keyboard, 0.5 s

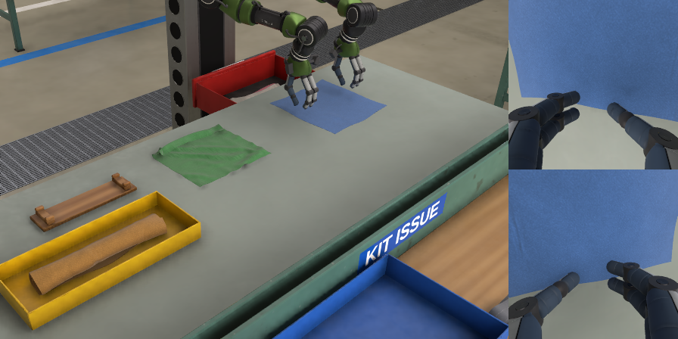R 164 883 1751, 15 98 -16, 67 -21 -71, 33, tips 0 -26 146, 12 25 147, -12 25 147. L 330 882 1904, 14 98 -16, -67 21 71, 33, tips 0 26 146, 12 -25 147, -12 -24 147. Base. Camera 1724, 1 54 84, 100 -2 0

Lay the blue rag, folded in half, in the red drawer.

R> d11 f20 s13 i7 e1 j6 L> d12 f21 s14 i7 e1 j6
